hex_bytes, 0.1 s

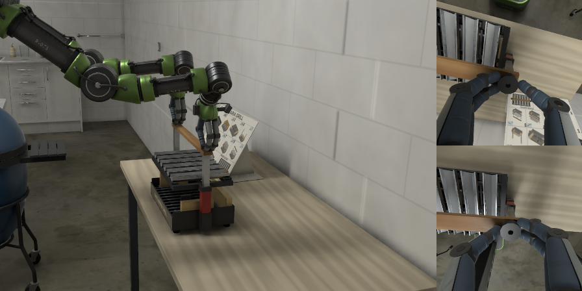R -29 420 1534, 0 100 0, 48 0 -88, 26, tips 0 -21 145, 12 22 146, -12 23 146. L -155 419 1906, 0 100 0, -44 -1 90, 28, tips 0 23 145, 12 -23 146, -12 -22 146. Base. Camera 728, 1 26 96, 100 -2 0

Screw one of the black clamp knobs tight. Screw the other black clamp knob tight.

8067FA7FC8067FFA7AEAE80085A7D98007B27EB8007B47E37FC8027FD809802A1BE9F800800800800800800800800800800800800
